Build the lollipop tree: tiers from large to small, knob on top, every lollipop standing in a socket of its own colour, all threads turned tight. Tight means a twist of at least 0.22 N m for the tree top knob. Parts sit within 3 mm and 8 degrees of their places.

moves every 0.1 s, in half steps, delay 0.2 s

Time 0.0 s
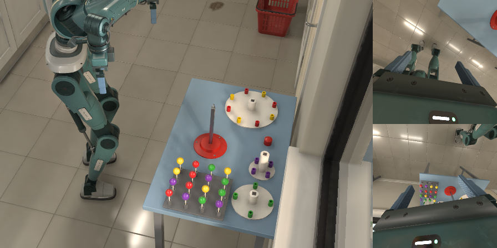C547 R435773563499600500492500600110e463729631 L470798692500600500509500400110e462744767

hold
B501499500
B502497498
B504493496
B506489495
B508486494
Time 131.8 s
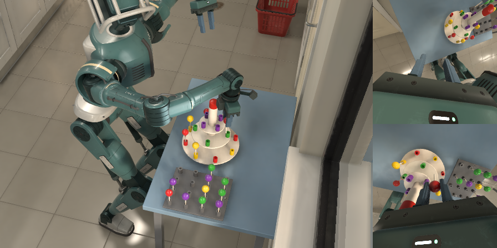C547 R546842582498600498524498403025e484785541 L527807677518591462429486432044e506797760

R541568557500510500500
R529572541500508497500
R516566523500506497500e516528523
R507554510501504499500e507518510
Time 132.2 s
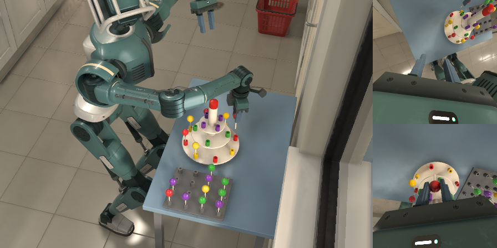C547 R555855596498600498516498401025e494792554 L527807677518591462428486432044e506797760

R501536501500502500500e503514503
R500518497
hold
R500502500
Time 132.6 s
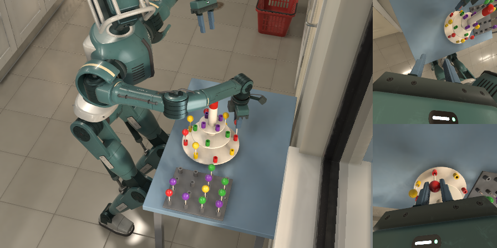C547 R556864597499600498514498401025e495796556 L527807677518591462428486432044e506797760

hold
hold
R500502503497500503500
R500506506491502505500
R500512506
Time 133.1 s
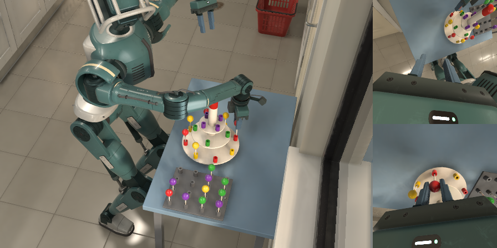C547 R556864597498600497514497401025e496796557 L527807677518591462428486432044e506797760

R501514501497500503500
R500520500
R500524500
R501524501
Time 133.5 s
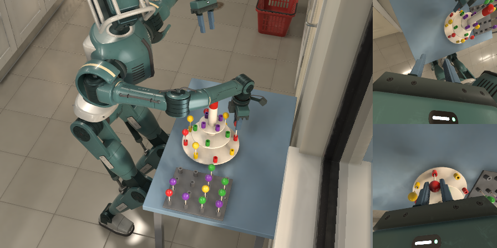C547 R556868598496600494514494401025e497798560 L527807677518591462428486432044e506797760

R501518501
R499512501
hold
hold
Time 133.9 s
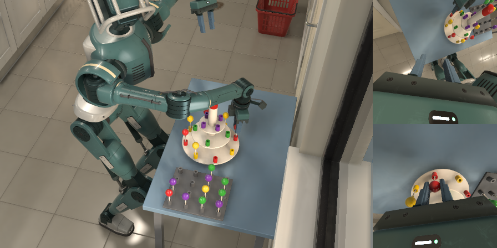C547 R556871597496600493514494401025e497800560 L527807677518591462428486432044e506797760

R499502501501500501511
hold
hold
hold
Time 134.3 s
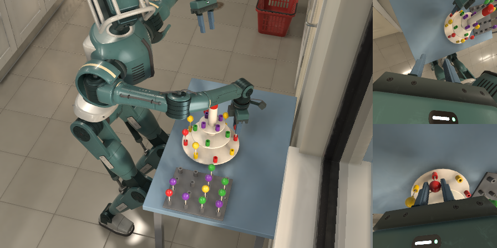C547 R556872598496600493514494401036e497800560 L527807677518591462428485432044e506797760

hold
R501482501
R501462501
R499452499499504499500
R497454494499510499500
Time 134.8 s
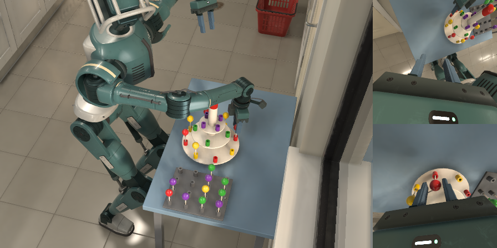C547 R556868598496600494514494401036e497798560 L527807677518591462428485432044e506797760

R487458471501520499500
R473466444501530499505
R465472421500540497500
R460478409500548497500
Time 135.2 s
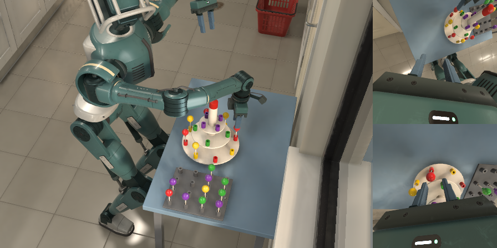C547 R553859591496600494499494400036e493792553 L527807677518591462428485432044e506797760

R456482402500554497500
R455488400500554500500
R456496402500556500500
R455502400501558499500
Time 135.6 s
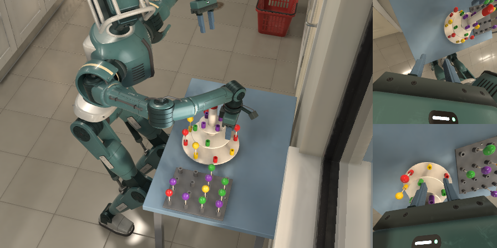C547 R544855571497600496461495408041e481788536 L527807677518591462428485432044e506797760

R455510403501556499500e434498446
R457518403500556500500
R457524403499556499500
R456530405501554499500
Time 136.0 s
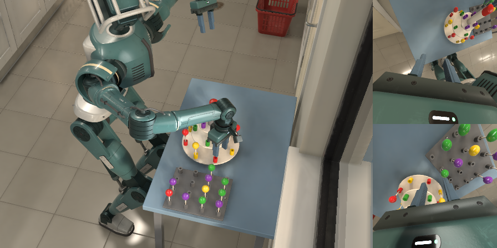C547 R534857549497600497425496434041e466788523 L527807677518591462428485432044e506797761

R460532412501548499500
R466530425500540500500
R476526444500530500500
R482524460500520500500
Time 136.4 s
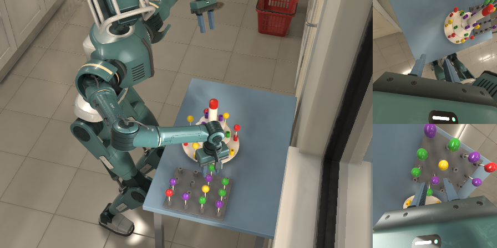C547 R525863530498600499406497465041e454792516 L527807677518591462428485432044e506797761

R490534477500512500500
R498546491500508500500
R500546500e507510502
R501532501
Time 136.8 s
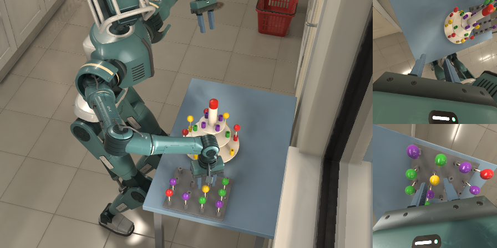C547 R522871524498600499403498477041e451796515 L527807677518591462428485432044e506797760

R500518500
hold
hold
hold
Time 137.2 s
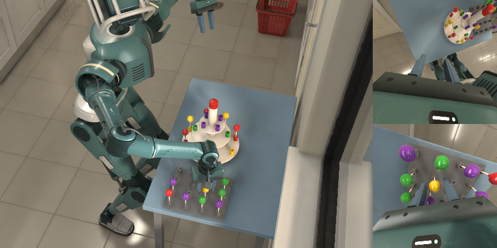C547 R522876524498600499403498477041e452797515 L527807677518591462428486432044e506797760

R500500500500500500460
hold
hold
hold
hold
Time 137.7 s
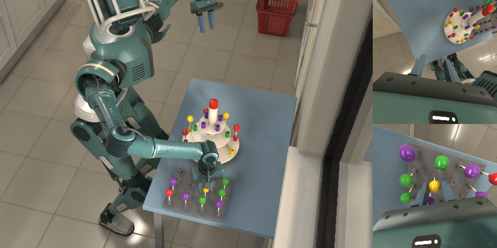C547 R522876524498600499403498477027e452797515 L527807677518591462428486432044e506797760

hold
R500492500
R500474500
R501452501499498499500
R503432503500492500500
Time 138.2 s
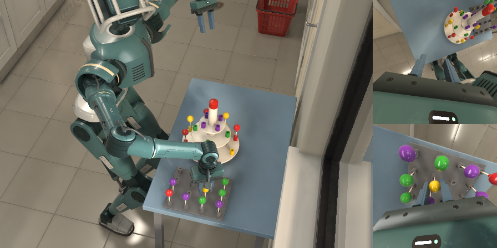C547 R522874524498600499403497477026e452796515 L527807677518591462428485432044e506797760

R505416509500486500500
R510410520500482500500
R521420538500478500500
R531444558501476501500
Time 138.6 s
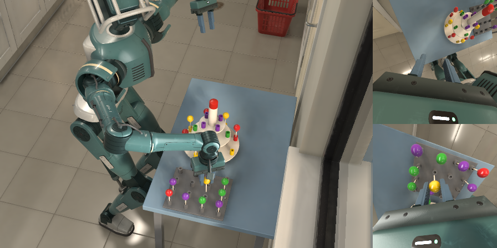C547 R523859526498600499405498470026e451790515 L527807677518591462428486432044e506797760

R541468574499474501500e551474529
R546490585500472500500
R548506591500470500500
R550516590500472500500
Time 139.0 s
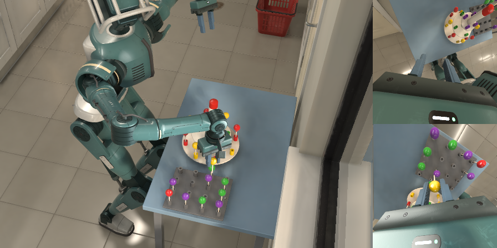C547 R531848539498600498412497452026e461785521 L527807677518591462429486432044e506797760

R549522588501472499500
R547530587501472499500
R546534583500474500500
R541534574500478500500
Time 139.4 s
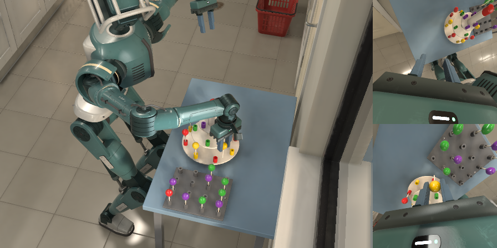C547 R541852559498600498425498434026e476787531 L527807677518591462428486432044e506797760

R533532562501482499500
R523528546501486499500
R517526530499490499500
R507526513499494499500
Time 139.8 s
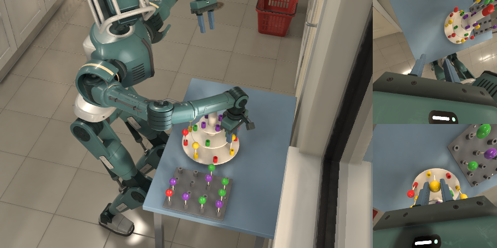C547 R550859574498600498437498423026e486792541 L527807677518591462428486432044e506797760

R501522501
R499512499
hold
R500500500
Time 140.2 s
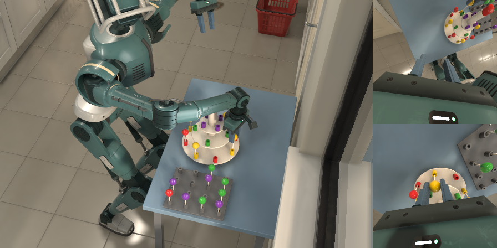C547 R551864577499600498440497420026e487794542 L527807677518591462428486432044e506797760

hold
hold
R500504506493500501500
R500508511487500501500
R501510507489498500500
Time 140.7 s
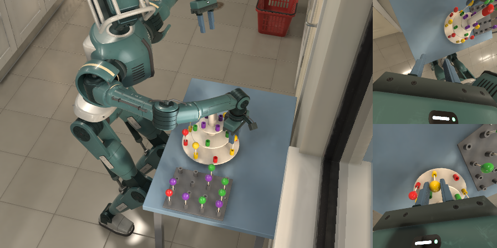C547 R551865577498600496440496420026e488794543 L527807677518591462428486432044e506797760

R499516501
R499522499e503504503
R500524500
R501520501
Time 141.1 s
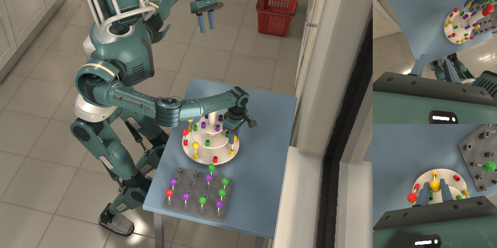C547 R551868578499600491440492420026e489794545 L527807677518591462428486432044e506797760

R500518500
hold
hold
R500502503
